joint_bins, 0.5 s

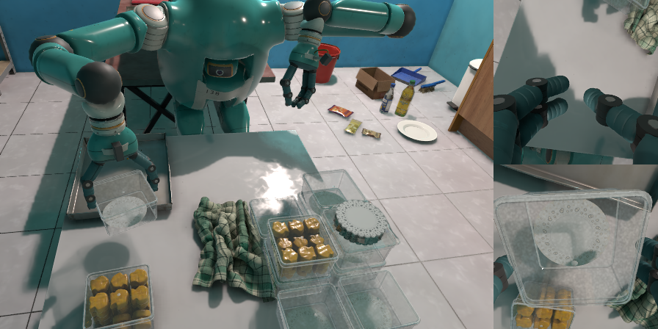R joints 103 77 -52 79 -92 96 103, 624 -364 120, 9 3 -100, -23 97 1, 107, tips 0 -63 145, 12 61 147, -12 61 147. L joints 121 77 -58 136 -90 79 14, 453 92 192, 36 -30 -89, 17 -91 38, 13, tips 0 16 146, 12 -14 147, -12 -15 147. Torso joints 257. Camera 1214 -335 642, -73 30 -62, 32 94 7

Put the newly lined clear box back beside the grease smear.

122 113 123 71 118 111 84 187 128 128 128 128 128 128 128 128 128 128 128 128 128 128 128 128 27 128 128 128 128 128 128 128 128 128 128
